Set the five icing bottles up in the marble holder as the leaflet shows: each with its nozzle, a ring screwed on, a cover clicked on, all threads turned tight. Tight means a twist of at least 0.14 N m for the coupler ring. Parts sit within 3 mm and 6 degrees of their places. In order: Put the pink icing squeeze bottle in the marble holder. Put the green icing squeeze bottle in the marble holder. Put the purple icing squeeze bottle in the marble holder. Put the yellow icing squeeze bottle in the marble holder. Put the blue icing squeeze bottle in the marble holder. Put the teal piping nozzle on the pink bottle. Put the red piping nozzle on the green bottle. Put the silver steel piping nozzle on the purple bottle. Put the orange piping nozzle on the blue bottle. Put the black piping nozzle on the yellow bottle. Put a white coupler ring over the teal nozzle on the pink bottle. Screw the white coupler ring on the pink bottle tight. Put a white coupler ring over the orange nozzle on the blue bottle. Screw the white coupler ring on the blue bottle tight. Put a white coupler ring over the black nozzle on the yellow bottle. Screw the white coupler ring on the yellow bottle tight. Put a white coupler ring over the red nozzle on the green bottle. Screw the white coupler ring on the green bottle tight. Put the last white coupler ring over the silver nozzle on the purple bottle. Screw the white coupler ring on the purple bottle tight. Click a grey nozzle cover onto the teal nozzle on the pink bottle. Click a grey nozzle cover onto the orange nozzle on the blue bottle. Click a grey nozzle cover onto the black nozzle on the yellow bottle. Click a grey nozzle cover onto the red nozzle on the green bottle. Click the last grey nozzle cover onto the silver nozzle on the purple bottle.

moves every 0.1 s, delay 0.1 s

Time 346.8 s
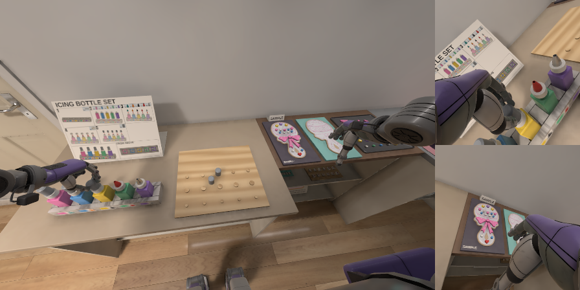C548 R599591330500600500535500594096t515488623i521606624m504606625r487607622e626534239 L391614311500600500475500403019t515472624i524438626m506437626r490457556e374533223

L500491500t500501500i500498500m500498500
L503481501500499500500t500501500i500498500m500498500
L513470503t500504499i500493499m500494499r500500502
L525467506500499500500t500507499i499491499m500492499r500501505
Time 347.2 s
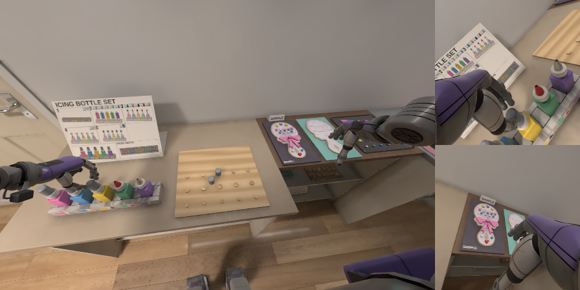C548 R599591330500600500535500594096t515488623i521606624m504606625r487607622e626534239 L392609312500600500476500403024t514474625i525436626m507435626r490458556e374532221

L541475511499498500500t501505500m500494500r500502506
L554488515499497500500r500502506
L559500516500497500500t501500500r500500505e501505537
L559507516500497499500t500499500r500500504e503506543
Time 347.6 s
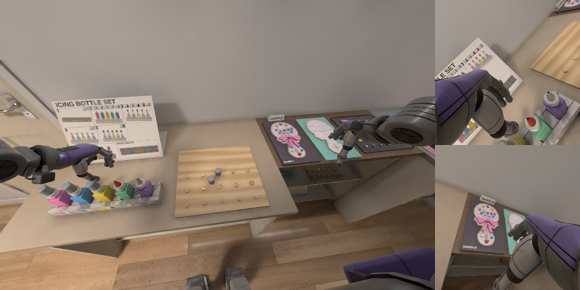C548 R599591330500600500535500594096t515488623i521606624m504606625r487607622e626534239 L410601316499600500478500402037t515480624i524427625m507428625r490460563e374532226

L560511516500497499500
L559516515500497500500
L560514516501497500500
L559515516500497499500
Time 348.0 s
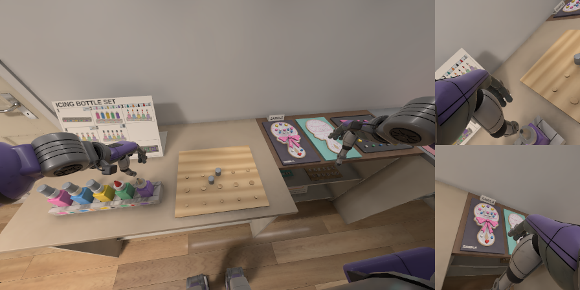C548 R599591330500600500535500594096t515488623i521606624m504606625r487607622e626534240 L435606323499600500482500402036t515479624i524427625m507428625r490460566e377537245

L559515516500497499500e528520556
L559516516500497500500e534520555
L559515516501497500500e540521551
L559515516501496500500e544522546
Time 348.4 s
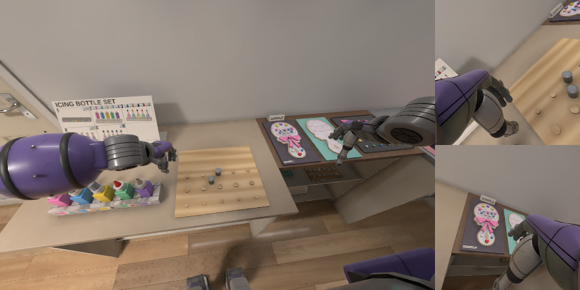C548 R599591330500600500535500594096t515488623i521606624m504606625r487607622e626534239 L459612329500600500487500401036t515479624i524427625m507428625r490460566e388545268

L559517515500497500500e548523541
L558518515500497500500e551523535
L557521515e553522529
L553524514501498500500e552521523
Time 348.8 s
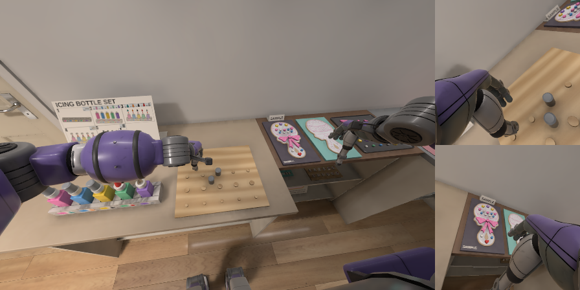C548 R599591330500600500535500594096t515488623i521606624m504606625r487607622e626534240 L483619336500600500492500400036t515479624i524427625m507428625r490460566e408554285

L544527511501498500500e546521515
L534527508501498500500e537519508
L519522505
L507516502
